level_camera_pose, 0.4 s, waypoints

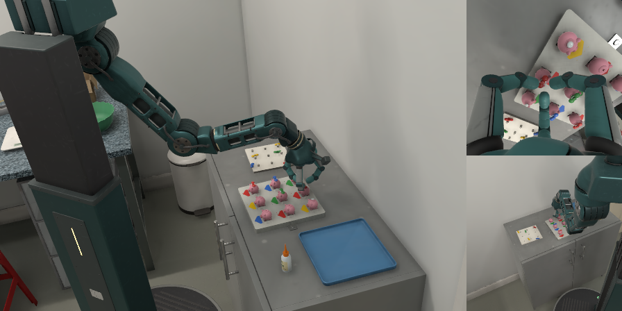R 122 891 1208, 3 100 -2, -96 2 -26, 20, tips 0 -19 136, 16 9 136, -16 9 136. Base. Camera 943, -6 53 84, 99 11 0
R530723552503600498404502474020t500500500i500500500m500500500 B500500500

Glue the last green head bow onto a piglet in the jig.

R526717571502600499409501458021i501500500m501500500
